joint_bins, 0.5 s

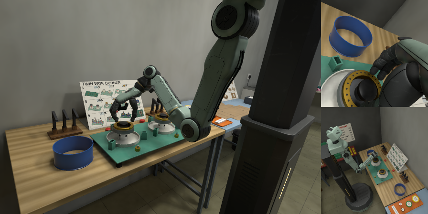R joints -2 5 122 32 -103 -44, 495 133 154, 1 1 -100, 49 87 1, 59, tips 19 16 149, 30 95 149, 8 94 149, -13 48 79. Torso joints 675. Base. Camera -247 589 503, 70 -65 -30, -66 -75 10

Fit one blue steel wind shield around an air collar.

128 130 130 129 124 130 122 128 128 128 128 129 129 128 128 128 128 128 128 128 128 128 128
